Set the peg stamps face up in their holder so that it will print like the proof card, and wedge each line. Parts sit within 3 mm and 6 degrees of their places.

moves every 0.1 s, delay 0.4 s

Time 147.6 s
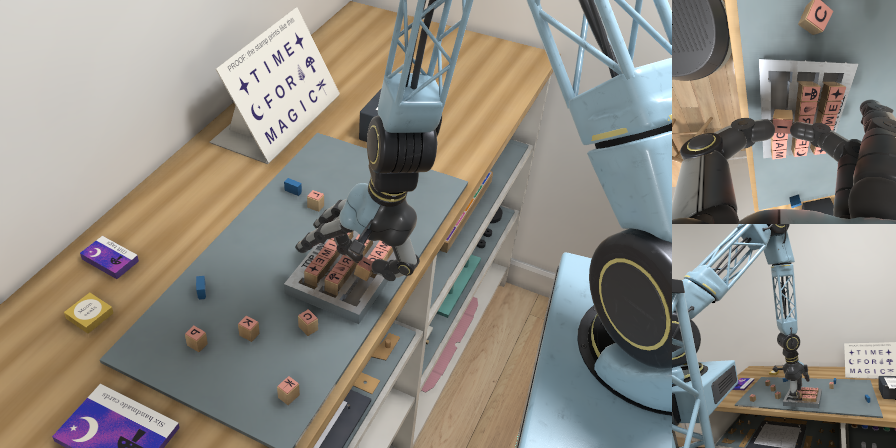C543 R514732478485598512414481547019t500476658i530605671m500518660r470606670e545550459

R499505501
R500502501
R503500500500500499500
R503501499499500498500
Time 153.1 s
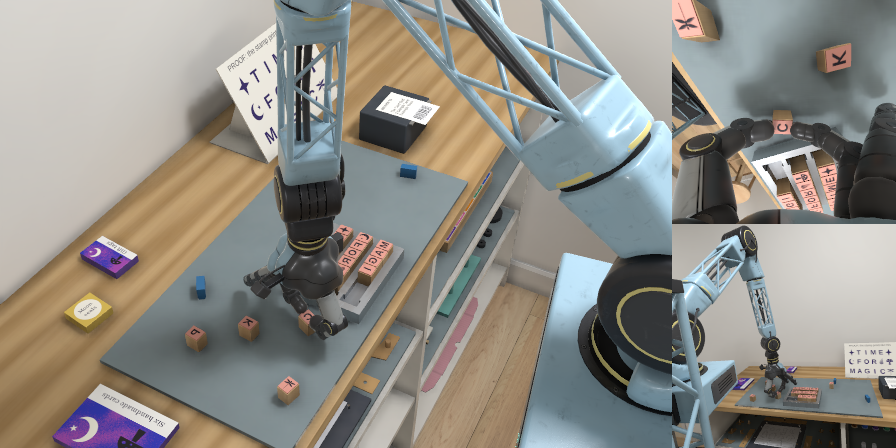C543 R490740456498600504436496577019t500476657i530618663m500518660r470619661e505558432

R521477516503490502500i500496502r500494503
R527477520504487503500t500503499i500495503m500496498r500496502
R529482522505486503500
R526489521504487503500
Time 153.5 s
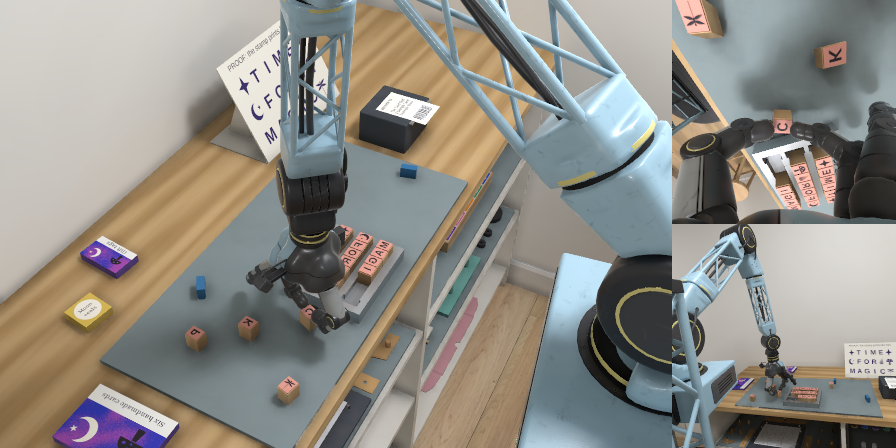C543 R491736457497600505434494575019t500476658i530612667m500518660r470610668e507555431

R523494518504488503500
R522497517503489503500
R521501516503490503500
R516507513502493503500
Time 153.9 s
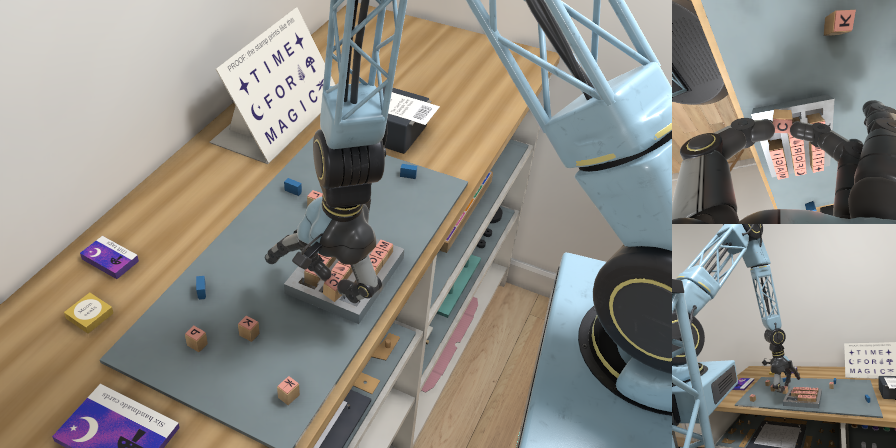C543 R502728465492599510423488562019t500476658i530607670m500518660r470605671e522547437

R509512507501496502500
R503512502
R500509500
R500505500
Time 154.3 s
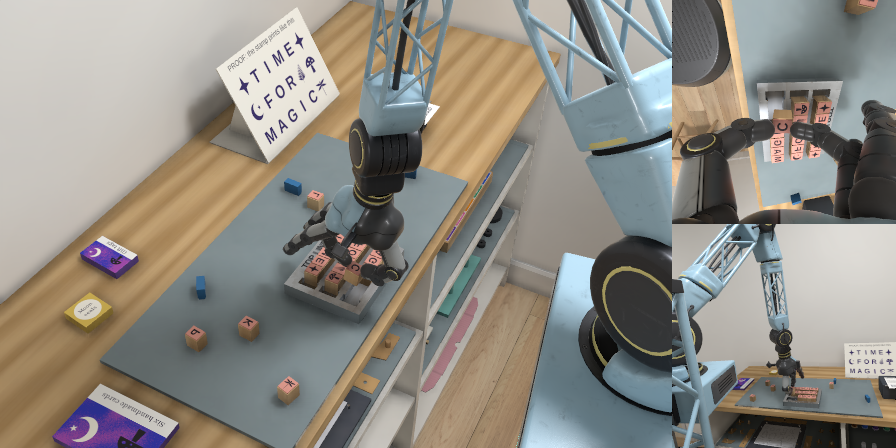C543 R510727472487598513415482549019t500476658i530607670m500518660r470605671e537546449

hold
hold
hold
R500503500500500499500
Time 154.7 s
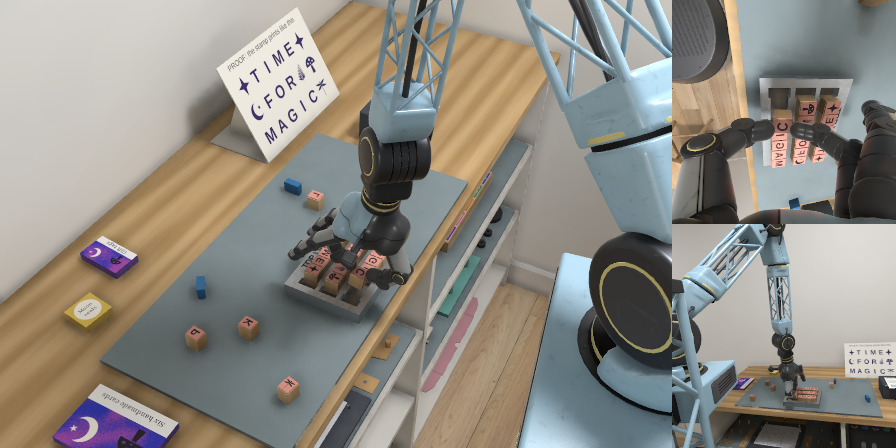C543 R511732473485598513414481547019t500476658i530607670m500518660r470605671e541550456

R500505500
R500505500499500499500
R501503500
R502501500
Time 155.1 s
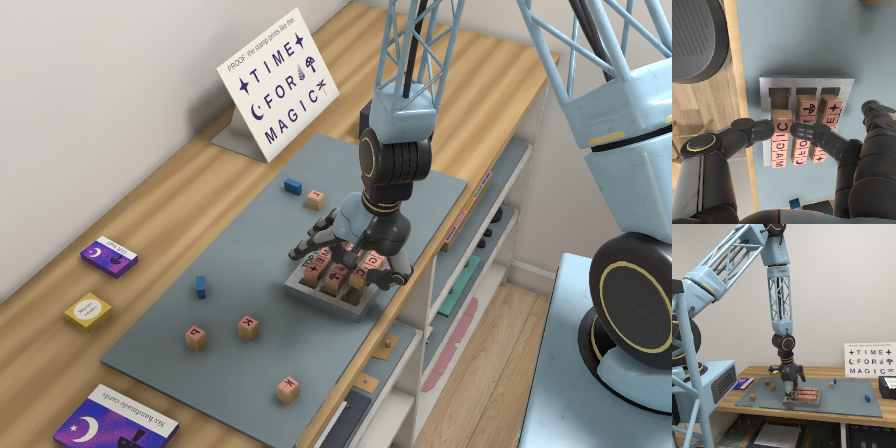C543 R512732473485598513414481547019t500476658i530607670m500518660r470605671e541550456

R503500499500500499500
R501501499498500496500
R499503501496500493500
R496503502495500491500
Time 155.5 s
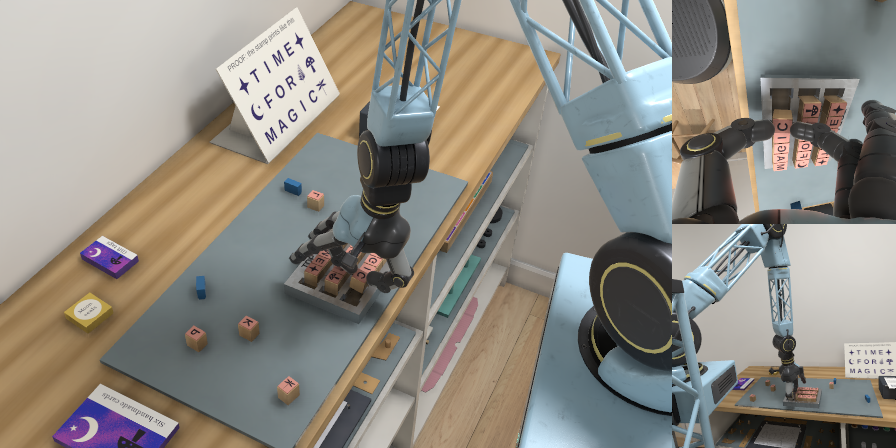C543 R512734473486598512414482547019t500476658i530607670m500518660r470605671e539552457

R496502503495500490500
R497501503497500493500
R499502503
R501503503500500500500
